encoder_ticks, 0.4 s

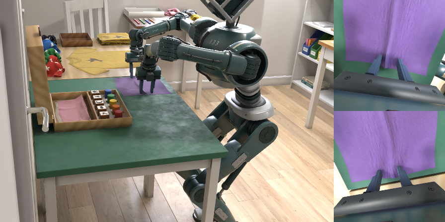R joints 96 92 -104 118 -85 78 -65, 333 -388 775, 0 17 -99, 100 0 0, 42. L joints 101 -12 -108 87 -79 60 6, 336 -178 775, 0 -18 -98, -100 1 0, 42. Torso joints 248. Base. Camera 848 1655 1525, -29 -86 -41, -95 29 6
3140,3096,860,3396,1078,2940,1312,42,3195,1910,822,3040,1149,2735,2111,42,248,0,0,2048

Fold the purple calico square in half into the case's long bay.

3137,3095,857,3396,1075,2935,1312,32,3193,1908,819,3037,1148,2735,2110,30,248,0,0,2048
